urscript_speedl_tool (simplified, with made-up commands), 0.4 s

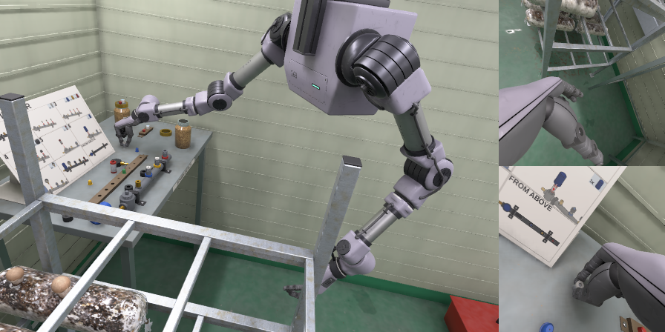R -476 645 1263, -7 100 0, -98 -6 18, 1, tips 14 31 125, 21 51 126, 5 43 73, -11 40 65, -27 38 58. L 256 788 742, -57 44 70, 34 -64 69, 96, tips 15 12 123, 26 -105 124, 5 -106 125, -16 -106 122, -40 -102 103. Base. Camera 1546, 6 48 88, 99 -13 0

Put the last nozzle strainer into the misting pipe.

right: speedl(in_tool([0.023, -0.053, -0.078, 0.00, 0.00, -0.09]), a=5)
right: rq_move(255)
right: set_thumb([0.000, 0.000, 0.000])
right: set_index([-0.001, 0.002, 0.000])
right: set_middle([0.000, 0.000, -0.006])
right: set_ring([0.000, 0.000, -0.006])
right: set_little([0.000, 0.000, -0.003])
left: speedl(in_tool([0.000, 0.000, 0.000, 0.00, 0.00, 0.00]), a=5)
left: rq_move(0)
left: set_thumb([0.000, 0.000, 0.000])
left: set_index([0.000, 0.000, 0.000])
left: set_middle([0.000, 0.000, 0.000])
left: set_ring([0.000, 0.000, 0.000])
left: set_little([0.000, 0.000, 0.000])
set_base([0.000, 0.000, 0.000])
